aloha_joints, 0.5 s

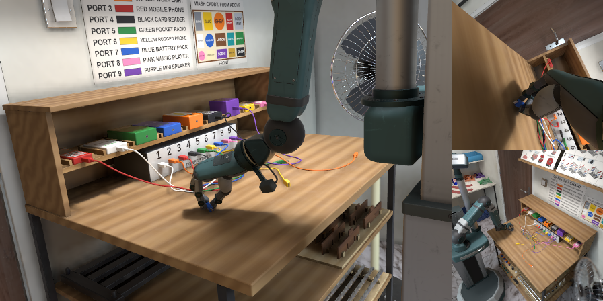R joints -102 54 117 -49 -25, -54 554 799, 17 44 -88, -51 80 30, 3, tips 13 35 124, 24 53 126, 6 52 124. Torso joints 645. Base. Camera -647 7 1117, 75 61 -25, 61 -79 -8
[-1.775, 0.937, 2.050, -0.860, -0.441, 0.03, 0.013, 0.035, 0.124, 0.024, 0.053, 0.126, 0.006, 0.052, 0.124, 0.645, 0.000, 0.000, 0.000]

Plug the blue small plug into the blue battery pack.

[-1.773, 0.953, 2.050, -0.887, -0.431, 0.14, 0.013, 0.031, 0.124, 0.024, 0.059, 0.126, 0.005, 0.057, 0.124, 0.645, 0.000, 0.000, 0.000]
